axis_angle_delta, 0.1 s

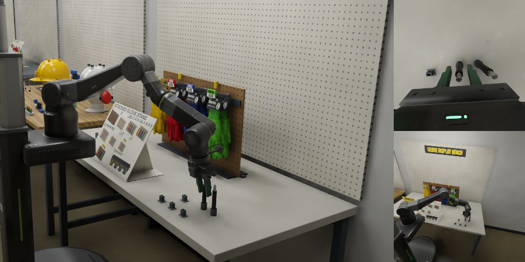R 372 -659 73, 21 0 -98, 0 -100 0, 38. Base. Camera -587 -1922 718, 57 78 -25, 82 -58 4

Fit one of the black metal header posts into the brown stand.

position: 0.0 0.0 0.0; gripper: 0.0
base: 0.0 0.0 0.0
